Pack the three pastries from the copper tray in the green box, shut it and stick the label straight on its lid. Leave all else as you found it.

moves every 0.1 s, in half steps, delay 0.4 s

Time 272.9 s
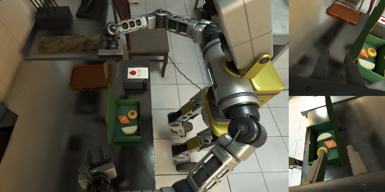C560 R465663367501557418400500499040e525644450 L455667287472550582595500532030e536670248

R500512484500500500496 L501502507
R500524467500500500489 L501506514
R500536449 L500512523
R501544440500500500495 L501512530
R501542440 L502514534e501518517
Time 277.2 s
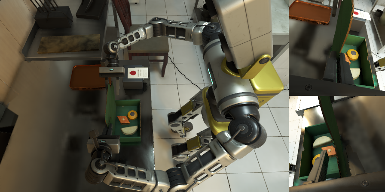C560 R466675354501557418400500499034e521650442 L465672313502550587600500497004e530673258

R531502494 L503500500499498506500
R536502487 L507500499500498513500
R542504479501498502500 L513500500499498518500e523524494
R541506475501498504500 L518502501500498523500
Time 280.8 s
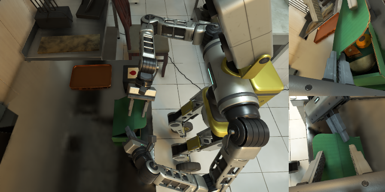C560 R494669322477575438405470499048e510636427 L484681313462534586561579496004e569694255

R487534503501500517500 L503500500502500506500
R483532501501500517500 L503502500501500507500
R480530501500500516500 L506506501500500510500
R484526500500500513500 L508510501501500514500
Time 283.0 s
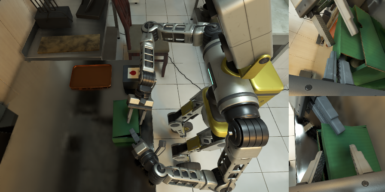C560 R490689322473574438407465499049e512646428 L488688313452519586531595496004e583699261

R504504499 L500500462
R508506501500500500511 L501500450
R513508500 L501500450
R513508500500500500516 L500500454
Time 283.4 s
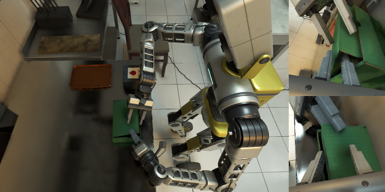C560 R490689322473574438407465499049e512646428 L488689312452519586531595496018e583699261

R510510500 L500494467
R504516499 L501490482
R504522499 L501492492
R503522500
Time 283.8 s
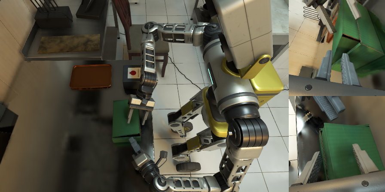C560 R492691322473574438407464499070e512647428 L488689302452519586531595496018e584697257

R503520500
R500518500
R500516500
R500512500
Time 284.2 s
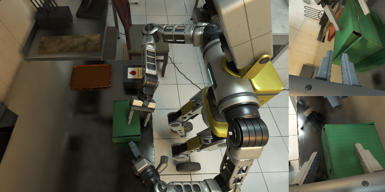C560 R494694322473574438407464499070e513649428 L488687298452519586531595496018e584696255

hold
hold
R500488500
R501470504499502496500
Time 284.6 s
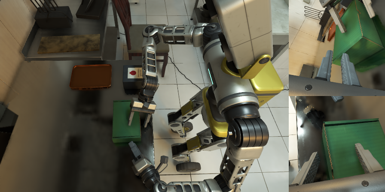C560 R494697322473573438407464499070e513652428 L488687298452519586531595496018e584696255

R509458521488514482500
R521460539475528466495e528500557 L498498501502500499500e497504505
R527470553468536456500e544510575 L497498502502498493500e495502504
R528478557466540453495 L495496504500496484495
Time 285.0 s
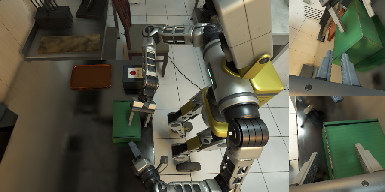C560 R494696322473573438407464499070e513652428 L488687298452519586531595496018e584696255

R527482560466540453500 L494494505500492472500
R527486563467538455496 L491492507501488463497
R525488564467538455500 L489490509502486458500
R525490564466538453495 L489490509504486456500
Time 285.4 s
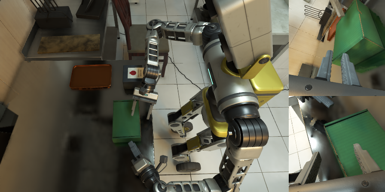C560 R498688331477568430403491524061e519651439 L488687298452520585535594498015e584696255

R525490564466538453500 L489490509504486456500
R525492567467538455496 L490490510504488456497e459484484
R523494568467536455500 L492490509502486455500e456484486
R519494566468536456496 L491490507502486458495
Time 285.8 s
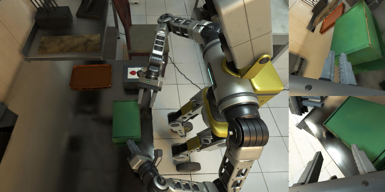C560 R504685345476556421418532548052e535654456 L486685300452533581559580502010e580693250

R514496553475528466500 L492492506502490468500
R510498535483518475500 L495496504501492476500
R507500528485514481500 L497496502501494482500
R508500527485514481500 L498494504502496483500
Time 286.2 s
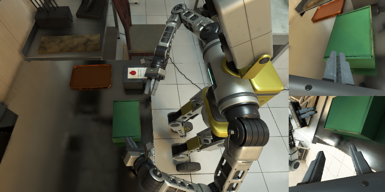C560 R509683360470544415451569553044e555649469 L484683302457547577582557511000e572689246

R507500528488514482496 L498496504502496483500
R506500523490512485500 L497496502502496486500
R503500520490510487500 L497496502501496489500
R505500519491510489500 L498498504501496489500
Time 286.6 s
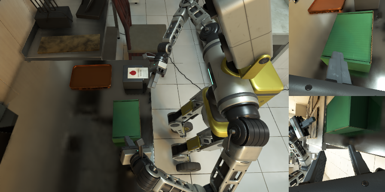C560 R512683368465538414473583548044e565641474 L482682303462553576589542516000e566687244

R502500519491510489500 L497498502500496490500
R504500518490508490500 L498498501500496490500
R504500518490508490500 L498496501500498490500
R503500520491510489500 L500496503501498489500
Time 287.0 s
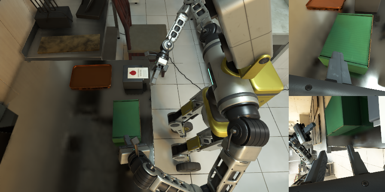C560 R513683373462536415487589544040e571637475 L482681304465556575593532519000e562685244

R502500519491510489500 L498496504501496489500
R503502533484516480500 L497496505501494482500
R505504557475528466500 L495492507502492470500
R500508574469536458500 L495490507502490470500
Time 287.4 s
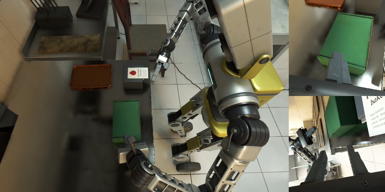C560 R514683377459534415497592539040e574633476 L482680304468559574595524521000e559684244

R496510575468536456500 L497494505501492479500
R494510561473528463500 L497498502500496487500
R494508541481518476500
R495504522490510487500 L500500500
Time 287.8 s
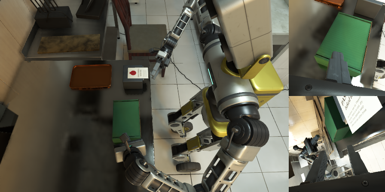C560 R515684386452531418520595524040e578625476 L481679305475563574596508527000e554682244

hold
hold
R499504498500500500500
R492512499
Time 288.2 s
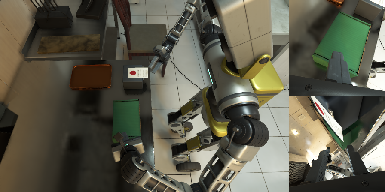C560 R513686398444529422544590501040e581618475 L480679306478565573596500529000e551680245

R482520499
R476518499
R474514500
R480508501
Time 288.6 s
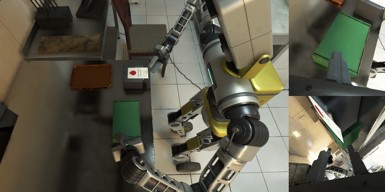C560 R513686398444529423545589500040e581618475 L480679306478565573596500529000e551680245

R487504500
hold
hold
R500500500500502500460
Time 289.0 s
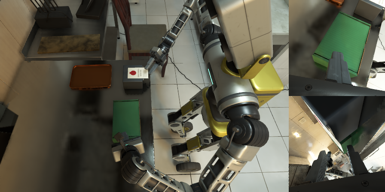C560 R508690398444529423545589500040e579624476 L480679306478565573596500529000e551680245

hold
hold
hold
hold
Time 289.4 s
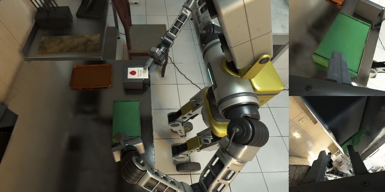C560 R507690398443529423545589500040e578625476 L480679306478565573596500529000e551680245

hold
R502500499
R500490500
R497472500
R494456499
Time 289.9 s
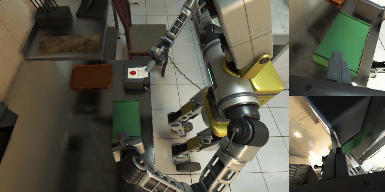C560 R507689398443528423544590500000e578625476 L480679306478565573596500529000e551680245

R493448498
R491446492500498500500
R485450466
R482458438499498498500
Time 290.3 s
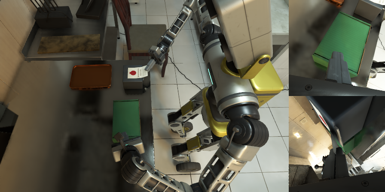C560 R506686398443529423545589500000e579623475 L480679306478565573596500529000e551680245

R484474438
R490490455500498500500
R493496465
R493498465
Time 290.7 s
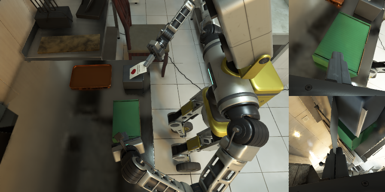C560 R504675395444529423545589501000e581618475 L480679306478565573596500529000e551680245

R493500462500498500500
R489500457500500500500
R484500438
R483504417500500500500
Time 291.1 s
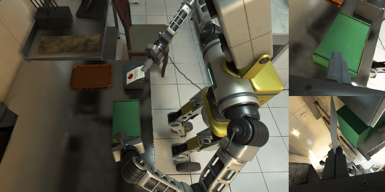C560 R501672384445529422546589501000e576627476 L480679306478565573596500529000e551680245

R480506407
R479508402
R479510399500498500500
R480512398
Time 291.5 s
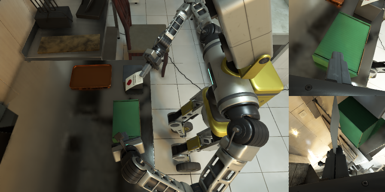C560 R499672374445529422546589502000e569640474 L480679306478565573596500529000e551680245

R480514401
R482512410
R487510432
R491506459500498500500
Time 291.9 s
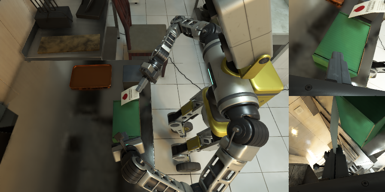C560 R494673353446529421545589502000e553665462 L480679306478565573596500529000e551680245

R496504482
hold
hold
hold
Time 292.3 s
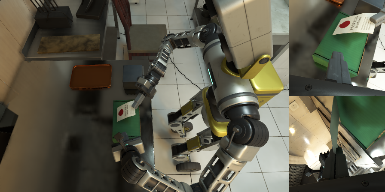C560 R490676334446529421545589502000e542679443 L480679306478565573596500529000e551680245

R497506500 L492500509
R497516500 L483502521
R501528502 L473506540e471508531
R507536502 L467512555e465510543
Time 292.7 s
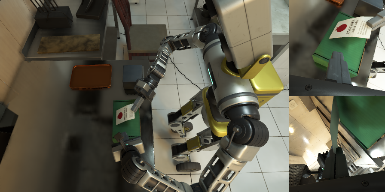C560 R490676332447529421545589502000e541680441 L480679306478565573596500529000e551680245

R508540501 L465518566500498500500
R510540500 L471526569
R508534501 L478536566
R506526501 L483540559
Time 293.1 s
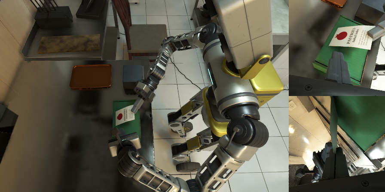C560 R490681332447529420545589502000e542681441 L476679312478564573596500529000e547681248

R503516500 L490542546500498500500
R503510500 L496540531
L497530515
L499518506
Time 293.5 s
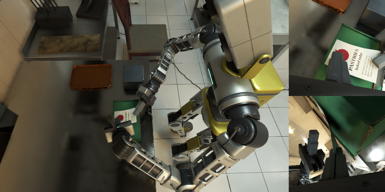C560 R491689332447529421545589502000e547684441 L470686326477565573596500530000e541683258

L501508502
L502506499
hold
hold
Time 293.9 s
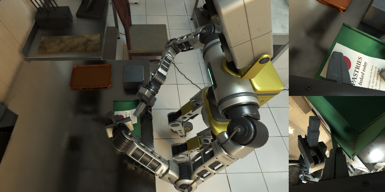C560 R492690332447529420545589502000e548685441 L469693332477564573595500531000e541686262

R500500500500498500513 L502506499
L507506499
R510496500 L517508499
R521490504 L528508500
R533482512 L542508502e532518492
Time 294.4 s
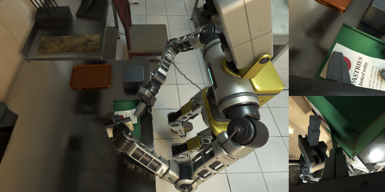C560 R492690332447529421545589503000e548684441 L469693332476564573595500531000e542686262

R537478524500500500523 L552508502
R532476544500490500500 L557508501499500498500
R522472559500478500517 L560510501
R513466568500476500500 L554508503
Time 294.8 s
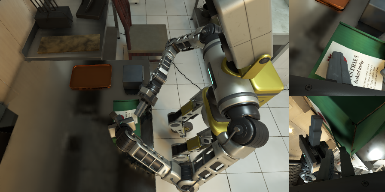C560 R494689332448529420545589503013e549684442 L472693332476564573595500531000e544687261

R511460568500478500513 L545508502
R504466553500486500500e502398554 L530508499
R501474537500492500500e506430531 L514508499
R504480528499492498500e505440522 L507506499
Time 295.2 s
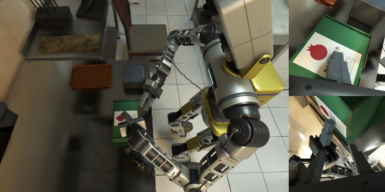C560 R501684341454529416545589507053e551674454 L484694333476564573595501531000e552690258

R501480527500492500504e502434519 L507506499
R497484528e506444513
R497486522500496500500e512466511
R500488516e513486507 L502506499
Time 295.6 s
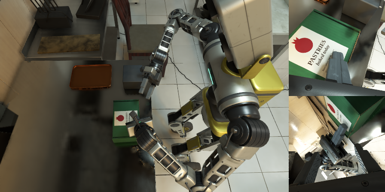C560 R503677353463530412544589512066e551652467 L491694333476564573595501531000e557691256

R501492507e507494502
Re501496502
hold
hold
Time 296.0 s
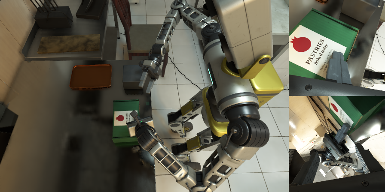C560 R503673358467530410544589513070e553641470 L492694333476564573595500531000e557692256

L500492497
L500474490499500498521
L500446474
L504432456500500500540e484478477
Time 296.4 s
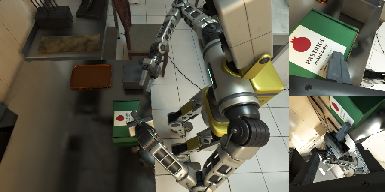C560 R503672359468529410543589514070e554640471 L492694334476564573595500531000e557691256

L506434439500500500521e491474469
L505442429500500500520e499472460
L505450422e506470457
L504456418500500500510e512470457
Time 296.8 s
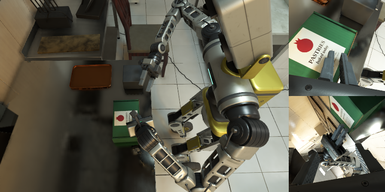C560 R503672359468529410543589514070e554640471 L492688331476564573595500531021e555689254

L505462419e516472462
L504468425
L504478443
L501488463
